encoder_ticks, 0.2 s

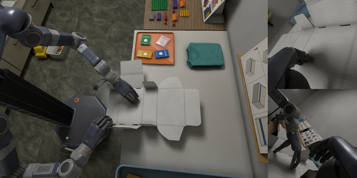R joints 85 38 -85 104 107 -62 -82, 441 -133 153, 41 54 -74, 13 77 63, 46, tips 15 16 125, 21 77 126, 4 77 125, -12 78 122, -28 80 109. L joints 52 37 -90 96 28 -45 1, 516 60 17, 27 -4 -96, -72 66 -23, 96, tips 15 12 123, 21 -105 125, 4 -106 126, -12 -107 122, -28 -103 103. Torso joints 528. Base. Camera 654 -251 901, -11 38 -92, 99 9 -8
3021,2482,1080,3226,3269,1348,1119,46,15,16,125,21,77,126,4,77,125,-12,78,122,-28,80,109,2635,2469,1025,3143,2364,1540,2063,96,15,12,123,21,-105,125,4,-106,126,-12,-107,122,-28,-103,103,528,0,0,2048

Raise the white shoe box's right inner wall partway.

3038,2502,1119,3198,3313,1292,1098,43,16,19,125,21,77,125,4,76,125,-12,79,122,-28,80,109,2637,2464,1018,3118,2371,1566,2052,88,18,-7,128,21,-105,124,4,-99,127,-12,-107,122,-28,-104,102,527,0,0,2048
